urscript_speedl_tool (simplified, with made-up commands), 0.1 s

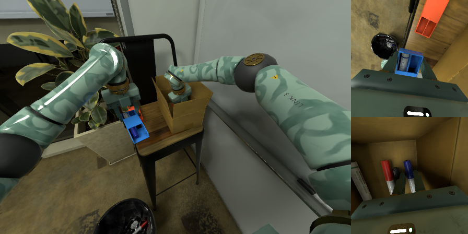R 45 406 530, 23 94 25, 83 -32 46, 22. L -187 318 350, -2 100 3, 84 0 54, 55. Base. Head -20 43. Camera 1204, 0 68 73, 100 0 0

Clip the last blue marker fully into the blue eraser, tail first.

right: speedl(in_tool([-0.003, -0.041, -0.006, 0.08, 0.05, 0.03]), a=5)
right: rq_move(205)
left: speedl(in_tool([0.000, 0.000, 0.000, 0.00, 0.00, 0.00]), a=5)
left: rq_move(152)
set_base([0.000, 0.000, 0.00])
set_head([0.00, 0.00])
